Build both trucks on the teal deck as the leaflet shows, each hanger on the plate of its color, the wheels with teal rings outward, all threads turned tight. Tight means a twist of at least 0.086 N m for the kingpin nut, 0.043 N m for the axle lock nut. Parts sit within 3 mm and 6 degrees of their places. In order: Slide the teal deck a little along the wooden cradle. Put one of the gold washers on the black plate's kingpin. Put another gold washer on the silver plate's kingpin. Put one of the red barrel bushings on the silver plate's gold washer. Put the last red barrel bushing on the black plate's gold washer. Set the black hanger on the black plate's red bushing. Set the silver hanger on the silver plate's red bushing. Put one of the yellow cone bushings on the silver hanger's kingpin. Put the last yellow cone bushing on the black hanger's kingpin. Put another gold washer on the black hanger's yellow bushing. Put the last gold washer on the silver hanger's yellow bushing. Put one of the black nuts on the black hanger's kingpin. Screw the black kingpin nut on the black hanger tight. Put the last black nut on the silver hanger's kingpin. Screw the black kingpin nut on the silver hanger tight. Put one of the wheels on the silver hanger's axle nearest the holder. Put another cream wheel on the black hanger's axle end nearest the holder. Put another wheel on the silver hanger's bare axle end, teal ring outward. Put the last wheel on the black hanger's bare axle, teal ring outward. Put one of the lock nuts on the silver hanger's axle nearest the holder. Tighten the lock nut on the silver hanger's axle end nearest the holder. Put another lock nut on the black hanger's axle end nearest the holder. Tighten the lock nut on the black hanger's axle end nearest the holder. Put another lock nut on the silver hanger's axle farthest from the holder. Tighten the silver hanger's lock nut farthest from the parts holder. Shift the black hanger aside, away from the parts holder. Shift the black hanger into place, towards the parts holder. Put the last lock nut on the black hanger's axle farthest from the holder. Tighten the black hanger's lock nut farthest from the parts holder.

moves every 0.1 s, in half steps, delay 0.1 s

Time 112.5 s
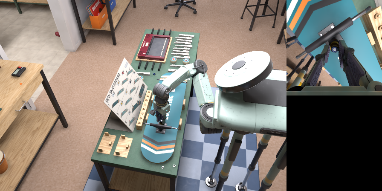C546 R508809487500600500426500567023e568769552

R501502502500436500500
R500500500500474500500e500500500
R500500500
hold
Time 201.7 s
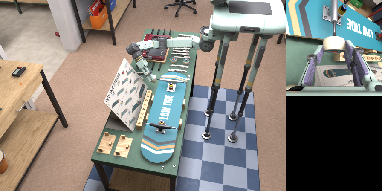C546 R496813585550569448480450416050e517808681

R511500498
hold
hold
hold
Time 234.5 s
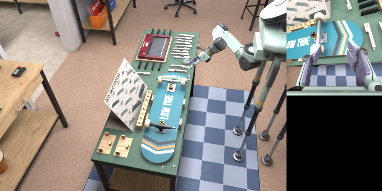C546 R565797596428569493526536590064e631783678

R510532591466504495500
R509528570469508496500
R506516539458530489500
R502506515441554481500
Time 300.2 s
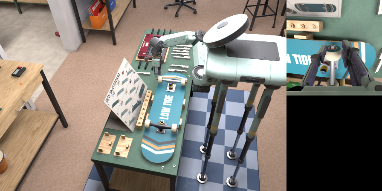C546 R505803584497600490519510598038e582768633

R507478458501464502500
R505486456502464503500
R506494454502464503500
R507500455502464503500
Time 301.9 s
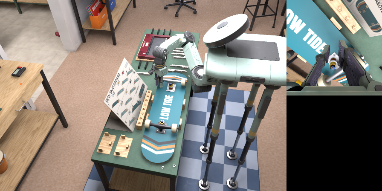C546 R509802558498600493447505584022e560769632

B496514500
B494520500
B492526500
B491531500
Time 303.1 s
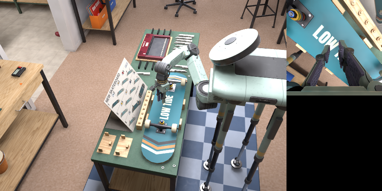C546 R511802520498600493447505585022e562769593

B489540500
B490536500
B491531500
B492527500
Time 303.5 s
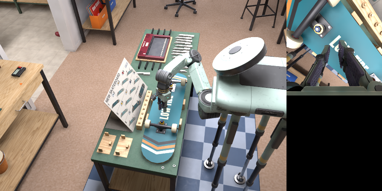C546 R511802502498600494447504585022e563769576

B493522500
B495517500
B497510500
B499505500
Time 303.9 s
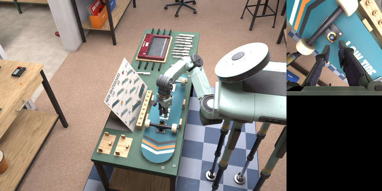C546 R512802492498600494447504585022e563769566

hold
hold
hold
R504492476500490500500
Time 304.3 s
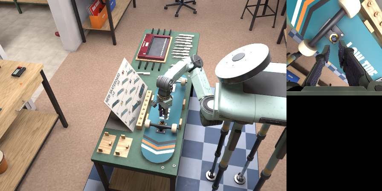C546 R512802491498600493447505585022e563769565

R506484449503480501500
R508486424503472501500
R513498412503466501500
R514518406503462501500
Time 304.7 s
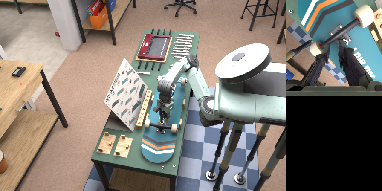C546 R513799479499600495435503576022e555764561

R513532409503462501500
R510536423501470502500
R508534441501470502500e429510467
R505522466499450503500e435540480
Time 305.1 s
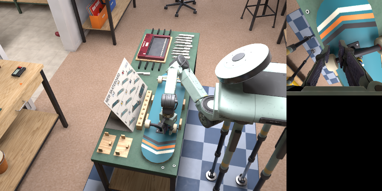C546 R516806462499600497418501557022e539759551

R501508487498426501500
R500500500499414503500
R501500502501412502500e471540495
R500502500502410503500e492510498
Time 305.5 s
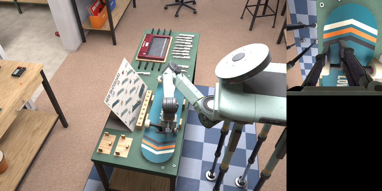C546 R516807459499600496400499509021e527768548

R500502496501414502500e497498499
R503512479501436502500
R505528456501462502500
R508544431503470501500
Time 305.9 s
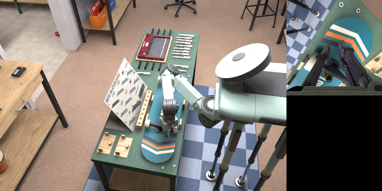C546 R517809456499600497410498457022e524770547

R512554414503466501500
R512556407503462501500
R512556410502464499500
R509548421502468499500
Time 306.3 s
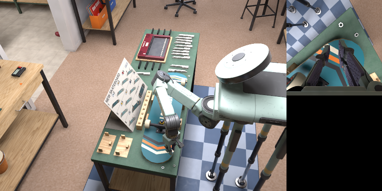C546 R519820439500600500423499436022e510769531

R508536441500476500500
R505520466
R502508489498496501500
R500500500
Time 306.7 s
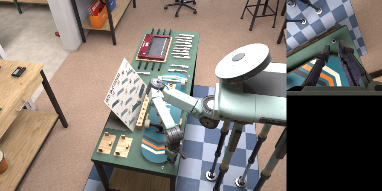C546 R520827428500600501433500426022e500770516

hold
hold
hold
R501522502500502500500
R504542502
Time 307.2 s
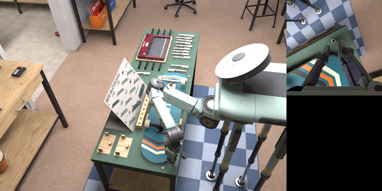C546 R520827428500600500433500426022e500771516

R503550501500502500500
R501544502
R500528500
R500510500
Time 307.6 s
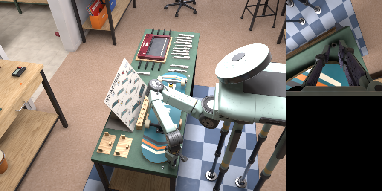C546 R521836429500600500432500427022e499774516

hold
R500500500500500500478
R500500500
hold
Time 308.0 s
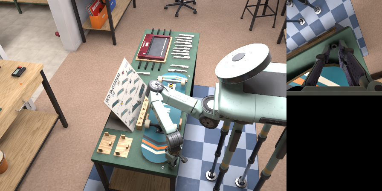C546 R521837429500600500432500427019e499775516

hold
hold
hold
hold
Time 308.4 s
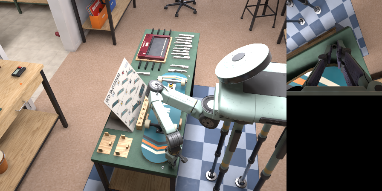C546 R521837429500600500432500427012e499775516

hold
R500478500
R498456501
R498438508499502498500
R496430517
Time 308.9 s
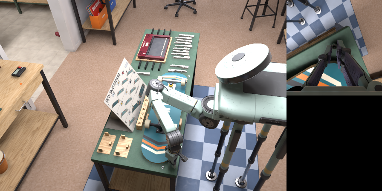C546 R521833429500600500432500427012e500773517

R491422539497506499500
R487418558497508499500
R484416572496510498500
R482418576495512496500
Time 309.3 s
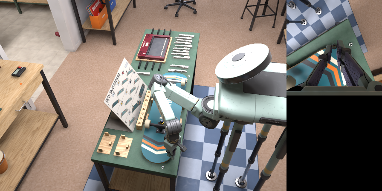C546 R519817436500600498429498429012e506769526

R481422578496512498500e559498571
R481428583496512498500e579482576
R481444593496512498500e589488576
R477460602495512496500e602494580
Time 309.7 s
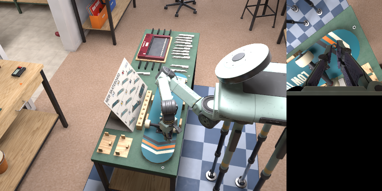C546 R516801452501600494424497435012e519768541

R475488606495512496500e612502576
R474506609497512495500e614508568
R475518610498510497500e619504557
R475522610496510498500e619496543
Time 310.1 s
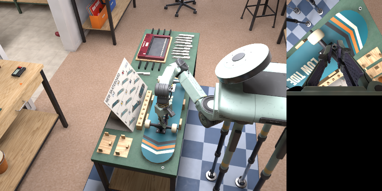C546 R511797473504599489418497442012e542769557

R475524610496512498500e604506534
R476522608496512498500e590506523
R475522606498510497500e575508517
R476522605498510497500e569496508
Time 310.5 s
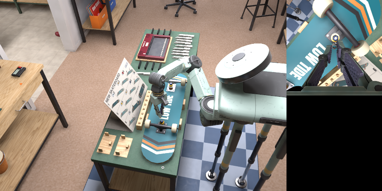C546 R506801496505599485414497449012e564770565

R475522606496510498500e554504506
R475522606496512498500e539512506
R473524607498512497500e533496500
R474524609498510497500e523496499
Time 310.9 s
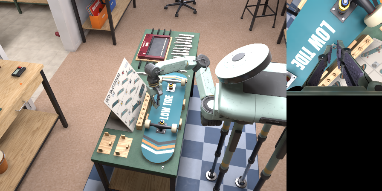C546 R501806518506598481410497456012e575772567

R476520608499510498500e509510504
R475522606496510498500e503502501
R473524607496512498500e498488497
R474524609498512497500e487496499
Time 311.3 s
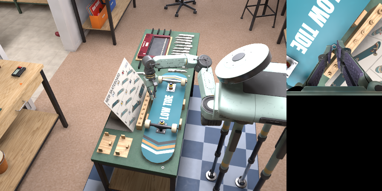C546 R496810541507597478407498463012e578772567

R472522605499510498500e473512503
R472522605498510497500
R477518588498508497500
R482514566499506498500e473500498
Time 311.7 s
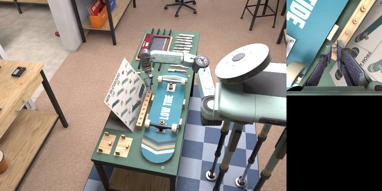C546 R491815564507596474405499470012e574773567

R489510535e482492497
hold
R497500499
hold
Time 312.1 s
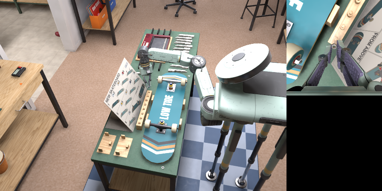C546 R489817573508596473404500473012e570773567

R498502497
R499514484500502500500
R500528474
R501526478
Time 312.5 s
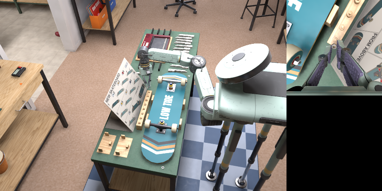C546 R488818572507596473404500473012e571773567

R499518491
R500508496
R501504494503500501500
R502504492515500505500
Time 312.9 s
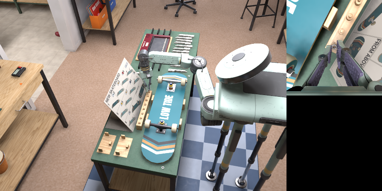C546 R488822569507596473403500474012e572775568

R502504492529500508500
R501498494535500511500
R500498496534498509500
R501500497520500506500
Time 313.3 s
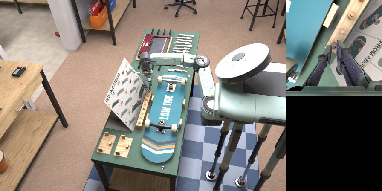C546 R489823568503600491404500474012e577771567

hold
hold
R498500501
hold
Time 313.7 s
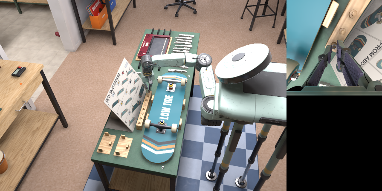C546 R489823567500600500403500474012e579769566

hold
R500500500501500502510
R500500500501500502509
hold
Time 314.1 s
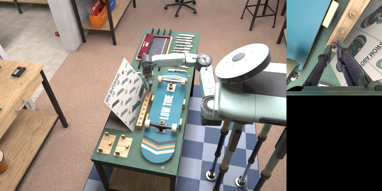C546 R489823567500600500404500474016e579769566

hold
R499500498508500502500
R501498497522500505500
R501498494531498509500
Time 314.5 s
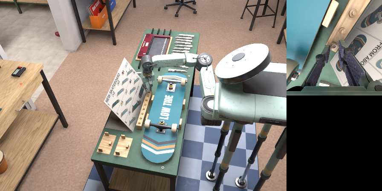C546 R489823567499600504404500474021e579768566

R501498494535498511500e518490495
R501498494535500511500e514510503
R501498494535500511500e506518506
R501498494534500509500e502508503
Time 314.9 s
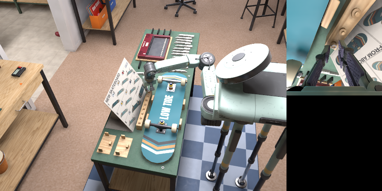C546 R489822566491595529404499473021e583766565

R501498494536500508500
R501500494537500510500
R501500494537500510500e492488495
R502500496534500509500e488510503
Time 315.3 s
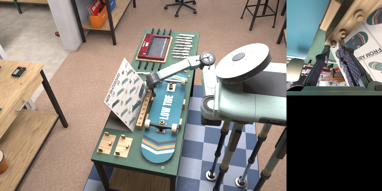C546 R489822565485584553404500473021e583765565

R501502494534500509500e482512505
R501502494535500511500
R502500492537500510500
R501500494529500508500
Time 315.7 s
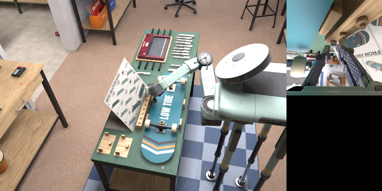C546 R490822564480566572404500473021e580766565

R501500497514500503500
hold
hold
R501500502
R502502503500498500479
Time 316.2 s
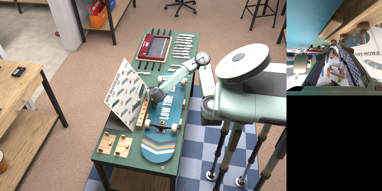C546 R490822563478559578404500473021e576763564

hold
hold
hold
hold
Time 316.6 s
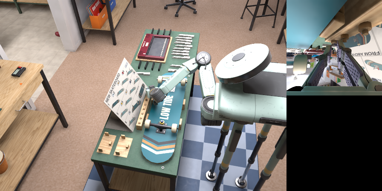C546 R490822564477559578404500472013e577763564

hold
hold
hold
R500486500
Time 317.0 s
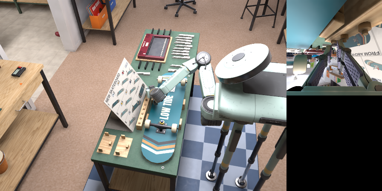C546 R490822564477559578404500472012e577764564

R500470500
R500462500
R500466500501496494500e510488496
R500480500508478471500e506504501
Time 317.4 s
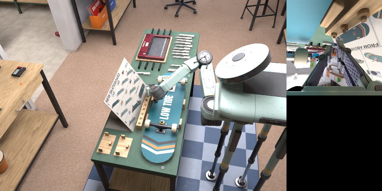C546 R490816564477559578404500472012e578761563

R500492500515458445500e501506502
R500500500520448431500e499508503
R501500502522446427500e499494498
R500500500522444427500e500500500
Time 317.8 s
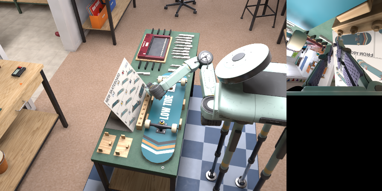C546 R490815564478559577424539448012e579762563

R500498500522446429500e499506503
R500500500521444428500e500502500
R498500497518450432500e494494499
R495500482505470452500
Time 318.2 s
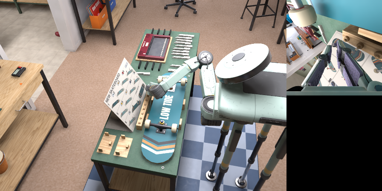C546 R490815564477559577477574437012e579762563

R492500460489494471500e456498497
R486500440478510481500e433500495
R482498426473516479500e416502491
R481498422472518478500
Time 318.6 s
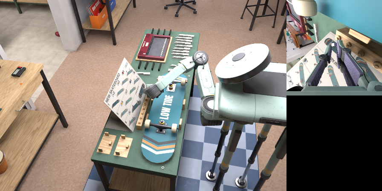C546 R488815555488569571496571430012e571761563

R482498419470518479500
R483498421470516479500
R483496421470516479500e429492474
R482498424470518479500e436480467
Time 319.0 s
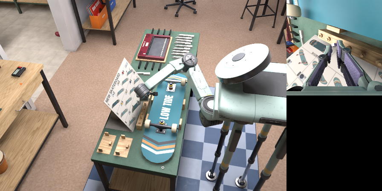C546 R484814538508583555497555417012e554761559

R481496422471518480500e437490469
R481496422471516480500e435508472
R480498420470516479500e436518474
R482498424470516479500e442514473
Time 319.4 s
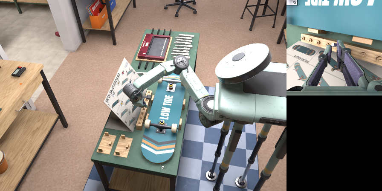C546 R480813522526590535493538408012e540760553

R482496419470518479500e445510469
R483496421470518479500e449508468
R481498422470516479500e452514469
R480498420470516479500e453520471
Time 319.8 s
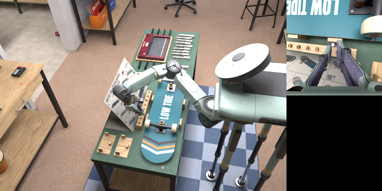C546 R477812505544589511486519403012e528762546

R481498422471516480500e455528474
R485500431475516483500e464528480
R488500448480512487500
R493500471489506493500
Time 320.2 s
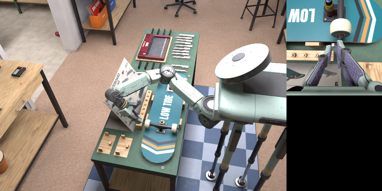C546 R473812490555582489476503403012e519767541

R497500492496502498500
hold
R500500500
R502500499
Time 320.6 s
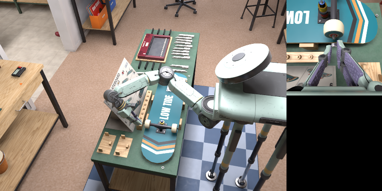C546 R472812488557581485475500403012e517769540

R511500498500502500500
R518500498
R514500500
hold
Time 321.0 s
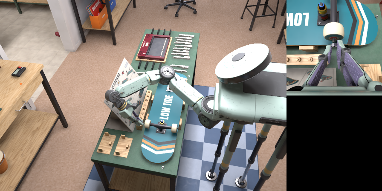C546 R475812487557581485474500403012e518769541

hold
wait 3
R502500499
R505500497
R508500497
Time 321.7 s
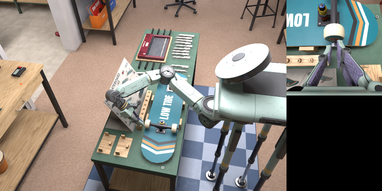C546 R475812487557581485474500403012e519769541

hold
hold
hold
R500500500500500500510
